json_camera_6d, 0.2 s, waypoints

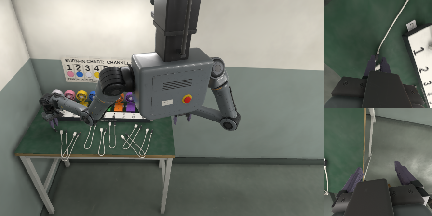R 138 90 1579, -7 77 63, 93 -18 32, 94. L -715 113 1504, -10 76 64, 61 -46 65, 19. Base. Camera 1133, 7 -77 -63
{"right": {"position": [0.138, 0.090, 1.579], "rotation": [-0.357, -0.610, 0.707, 0.932, -0.178, 0.317], "gripper": 0.094}, "left": {"position": [-0.715, 0.113, 1.504], "rotation": [-0.788, -0.451, 0.418, 0.607, -0.460, 0.648], "gripper": 0.019}, "base": [0.000, 0.000, 0.000]}

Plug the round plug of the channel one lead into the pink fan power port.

{"right": {"position": [0.138, 0.090, 1.579], "rotation": [-0.357, -0.610, 0.707, 0.932, -0.179, 0.317], "gripper": 0.094}, "left": {"position": [-0.717, 0.122, 1.507], "rotation": [-0.769, -0.447, 0.458, 0.636, -0.455, 0.623], "gripper": 0.019}, "base": [0.000, 0.000, 0.000]}
